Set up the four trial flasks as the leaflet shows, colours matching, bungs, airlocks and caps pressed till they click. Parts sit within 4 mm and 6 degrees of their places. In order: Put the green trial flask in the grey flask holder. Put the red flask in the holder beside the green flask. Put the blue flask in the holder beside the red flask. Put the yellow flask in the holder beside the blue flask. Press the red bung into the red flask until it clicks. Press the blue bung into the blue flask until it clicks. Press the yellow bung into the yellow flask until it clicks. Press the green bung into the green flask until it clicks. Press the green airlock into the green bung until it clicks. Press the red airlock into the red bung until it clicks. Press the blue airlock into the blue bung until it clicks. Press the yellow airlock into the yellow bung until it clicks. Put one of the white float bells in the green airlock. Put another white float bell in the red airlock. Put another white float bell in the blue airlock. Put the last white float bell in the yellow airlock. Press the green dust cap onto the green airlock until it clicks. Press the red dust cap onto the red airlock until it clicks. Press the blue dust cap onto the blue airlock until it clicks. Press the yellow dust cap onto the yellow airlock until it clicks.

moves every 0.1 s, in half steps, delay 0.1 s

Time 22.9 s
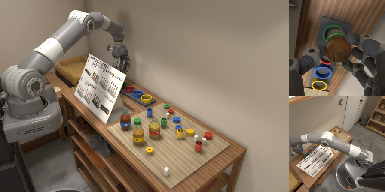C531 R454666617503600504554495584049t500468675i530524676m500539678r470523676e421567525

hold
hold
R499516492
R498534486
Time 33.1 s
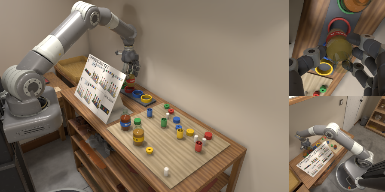C531 R471667598502600503549496587049t500468674i530526676m500540678r470522675e430557514

R497502504
Rt500530490m500468492
hold
R500498500
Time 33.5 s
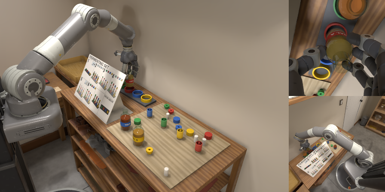C531 R470668600503600504549495587049t500468674i530526676m500540678r470522675e430559516

R498504500
R498512498
R500518498
R500520498
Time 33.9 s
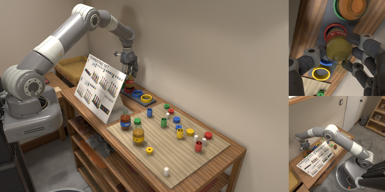C531 R469670600503600504549495587049t500468675i530526676m500540679r470522675e430559516

R500520500
R500518500
R500516500
R500514500
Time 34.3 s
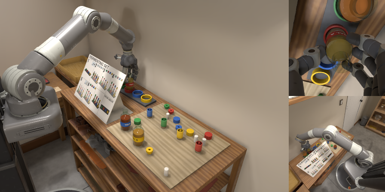C531 R469675600503600504549495587049t500468675i530526676m500540679r470522675e430562517

R500510500
R500504500
hold
hold
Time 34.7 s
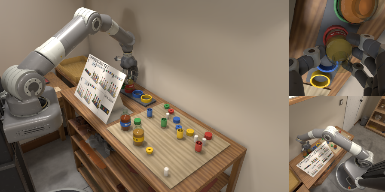C531 R469677600503600504549495587049t500467675i530526676m500539679r470522675e431563517

R500500500t500516495i500493498m500484497r500497499
R500500500500498500500t500501500i500499500m500499500r500499500
Rt500499500i500501500m500501500r500502500
Rt500498500i500503500m500503500r500503500
Rt500497500i500504500m500504500r500505500
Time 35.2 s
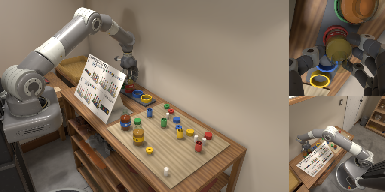C531 R469677600503600504548495588053t500465676i530527677m500541679r470523675e431563517

Rt500493500i500512501m500508500r500514501
Rt500486500i500517501m500509500r500520502
Rt500487500i500514501m500505499
Rt500493500m500499499
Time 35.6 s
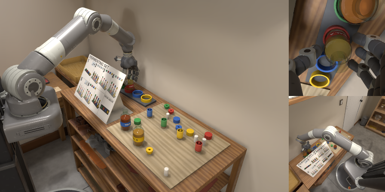C531 R469677600503600504548495588070t500456676i530540678m500549679r470538677e431563517

R500496500t500497500i500505500r500506500
R500474500t500498500i500504500m500499500r500505500
R500446498i500504500m500501500
R501422494t500498500
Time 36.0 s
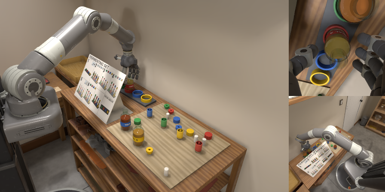C531 R469673600503600504548495588073t500451676i530547678m500548678r470547677e430562517

R506412485
R523430457
R537454427
R545470414
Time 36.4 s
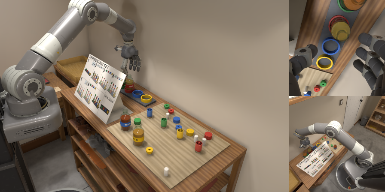C531 R473657593503600504548495588075t500450676i530548678m500548678r470548677e429551511

R546476412e521456439
R546478410e519460438
R546478408
R542478409
